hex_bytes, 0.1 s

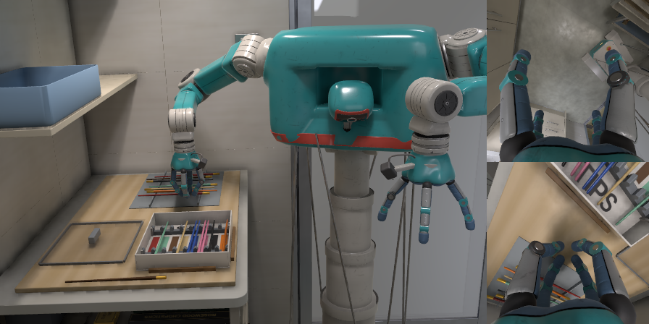R -182 519 1407, 1 100 -2, -100 1 9, 19, tips 0 -17 123, 16 0 123, 0 16 123, -16 0 123. L 305 376 838, 0 100 0, -94 0 35, 126, tips 0 73 123, 73 0 123, 0 -73 123, -73 0 123. Base. Camera 1387, -1 29 96, 100 4 0

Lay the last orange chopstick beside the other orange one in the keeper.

6E689A8027F77F9937D8D800800800800800800800800800800800800800800800800800800000800800800800800800800800800800800800800800800
